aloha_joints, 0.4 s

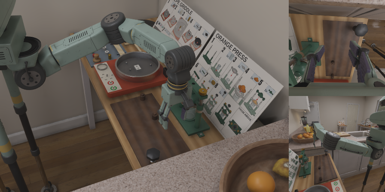R joints -17 109 84 82 72 98 4, 731 -244 181, 0 0 -100, -95 -32 0, 67. Torso joints 609. Base. Camera 529 -994 947, 10 75 -65, 99 -12 1
[-0.305, 1.898, 1.469, 1.432, 1.256, 1.714, 0.077, 0.56, 0.609, 0.000, 0.000, 0.000]

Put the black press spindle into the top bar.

[-0.247, 1.894, 1.500, 1.578, 1.241, 1.642, -0.420, 0.56, 0.608, 0.000, 0.000, 0.000]
